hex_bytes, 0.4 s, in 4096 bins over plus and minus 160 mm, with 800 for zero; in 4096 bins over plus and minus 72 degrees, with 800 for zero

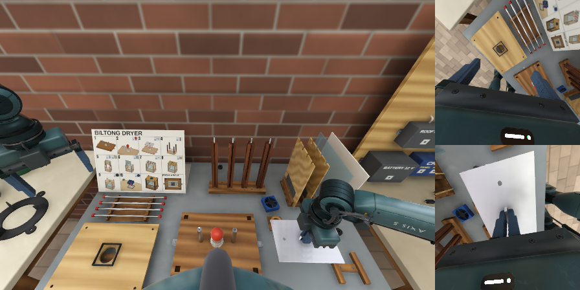R 262 538 216, 2 100 0, -2 0 -100, 5. L -388 339 276, 0 100 0, 77 0 63, 110. Base. Head 0 40. Camera 711, 0 64 77, 100 0 0

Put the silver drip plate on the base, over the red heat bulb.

2FD73C7EE800800800FEE800800800800800800000800800800800800
